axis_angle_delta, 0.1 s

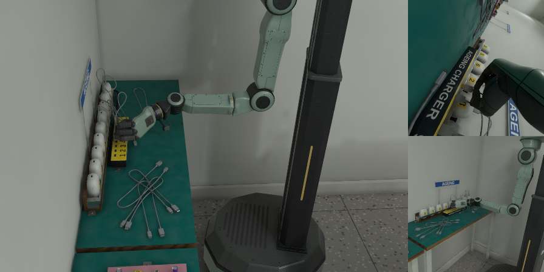R 631 257 79, 96 12 -23, -12 99 5, 0, tips 22 46 129, 25 64 131, 8 54 76, -14 52 68. Base. Camera 91 1732 1114, 11 -82 -56, -99 -16 4

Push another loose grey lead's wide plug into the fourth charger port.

position: 0.0 0.0 -0.5; rotation: -0.44 0.88 0.20 0.1; thumb: 0.0 0.4 -0.2; index: 0.1 -0.5 -0.3; middle: 0.0 0.0 0.0; ring: 0.0 0.0 0.0
base: 0.0 0.0 0.0
